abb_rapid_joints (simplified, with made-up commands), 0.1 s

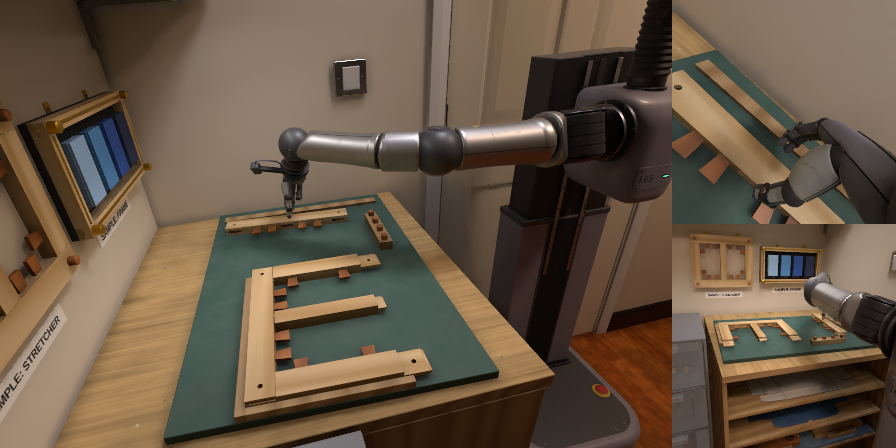R joints 108 84 -107 44 65 -69 64, -166 -720 57, 11 -15 -98, -99 8 -12, 52, tips 13 7 105, 20 71 105, 6 72 105, -8 34 56. Torso joints 716. Base. Camera 688 -738 449, -87 14 -46, 19 98 -8
MoveAbsJ [108.1,83.7,-106.9,44.1,65.3,-68.9,63.8], v10, fine, tool0;
g_MoveTo 51.9;
Set_thumb [12.9,7.1,104.7];
Set_index [19.9,71.3,105.0];
Set_middle [5.5,71.8,105.2];
Set_ring [-8.3,33.8,55.8];
Set_torso [716.3];
Set_base [0.0,0.0,0.0];

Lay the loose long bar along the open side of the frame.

MoveAbsJ [108.6,83.7,-105.3,43.8,63.5,-67.8,64.7], v80, fine, tool0;
g_MoveTo 52.0;
Set_thumb [13.0,6.9,104.7];
Set_index [19.9,72.0,105.8];
Set_middle [5.5,72.0,105.3];
Set_ring [-8.3,34.1,55.7];
Set_base [0.0,-0.2,0.0];
